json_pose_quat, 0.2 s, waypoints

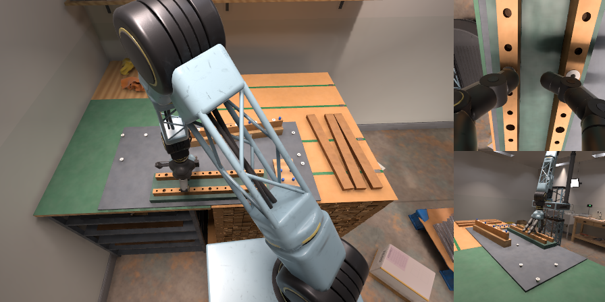R 503 315 91, -2 1 -100, 100 -7 -2, 24, tips 0 -24 175, 30 119 162, 0 23 178, -30 122 160. Camera 12 194 939, 60 -7 -80, -11 -99 0
{"arm": {"position": [0.503, 0.315, 0.091], "rotation": [0.010, -0.731, -0.683, 0.005], "gripper": 0.024, "thumb": [0.000, -0.024, 0.175], "index": [0.030, 0.119, 0.162], "middle": [0.000, 0.023, 0.178], "ring": [-0.030, 0.122, 0.160]}}

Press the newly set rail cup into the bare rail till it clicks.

{"arm": {"position": [0.505, 0.317, 0.097], "rotation": [0.002, -0.732, -0.682, -0.001], "gripper": 0.026, "thumb": [0.000, -0.026, 0.177], "index": [0.030, 0.122, 0.159], "middle": [0.000, 0.024, 0.178], "ring": [-0.030, 0.125, 0.156]}}
